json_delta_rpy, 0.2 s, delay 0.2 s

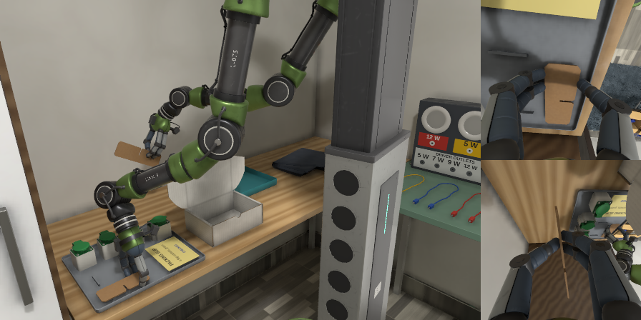R 616 145 234, -1 52 -85, -100 2 3, 0, tips 0 -8 145, 12 7 146, -12 7 146. L 326 434 21, 2 0 -100, -99 15 -2, 48, tips 0 33 145, 12 -31 146, -12 -31 147. Base. Camera -438 856 653, 62 -70 -35, -76 -65 -3

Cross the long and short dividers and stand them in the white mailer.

{"left": {"position": {"x": 1.9, "y": -4.1, "z": 28.5}, "rotation": {"roll": -0.8, "pitch": -0.7, "yaw": -1.2}, "grip": 0.26}}
